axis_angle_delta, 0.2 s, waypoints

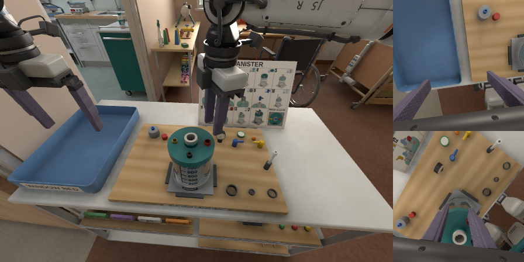R 458 -28 229, 0 1 -100, -91 -41 -1, 43. L 425 341 244, 0 0 -100, -3 -100 0, 128. Base. Head 3 45. Camera 151 3 506, 71 3 -71, 5 -100 0

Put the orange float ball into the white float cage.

right position: 3.1 -4.6 -2.3; rotation: -0.05 0.00 1.00 10.0
left position: 0.0 0.0 0.0
head: -0.1 -0.1
